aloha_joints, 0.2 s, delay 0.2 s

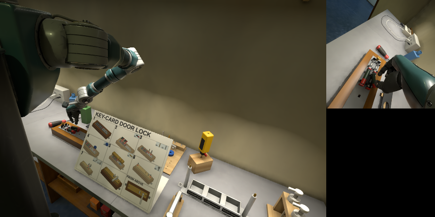R joints 78 22 -126 91 -149 23 -118, 498 44 104, 1 -1 -100, 61 79 0, 5, tips 15 33 125, 16 61 126, 7 43 74, -10 40 66, -21 39 60. Torso joints 905. Base. Camera -395 -277 637, 88 -21 -42, -18 -98 11
[1.366, 0.387, -2.203, 1.590, -2.605, 0.396, -2.052, 0.05, 0.015, 0.033, 0.125, 0.016, 0.061, 0.126, 0.007, 0.043, 0.074, -0.010, 0.040, 0.066, -0.021, 0.039, 0.060, 0.905, 0.000, 0.000, 0.000]

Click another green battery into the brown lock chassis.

[1.331, 0.393, -2.172, 1.574, -2.594, 0.405, -2.094, 0.05, 0.015, 0.033, 0.124, 0.015, 0.061, 0.126, 0.007, 0.043, 0.073, -0.011, 0.040, 0.066, -0.021, 0.040, 0.059, 0.905, 0.000, 0.000, 0.000]
